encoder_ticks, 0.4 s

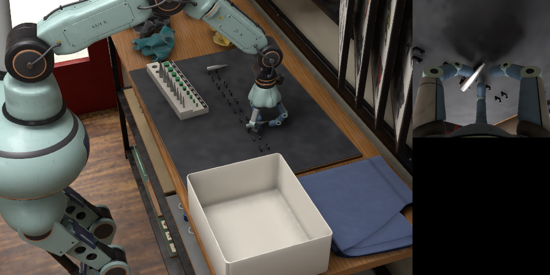R joints 7 58 70 1 46 76, 590 -83 27, -2 0 -100, 10 -100 0, 32, tips 0 -24 133, 21 12 133, -21 12 133. Torso joints 282. Base. Camera -42 -1422 1151, 25 74 -62, 94 -34 -3
2133,2708,2846,2061,2568,2915,32,0,-24,133,21,12,133,-21,12,133,282,0,0,2048

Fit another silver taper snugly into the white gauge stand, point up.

2133,2712,2844,2061,2563,2915,26,0,-20,133,17,9,133,-17,9,133,282,0,0,2048
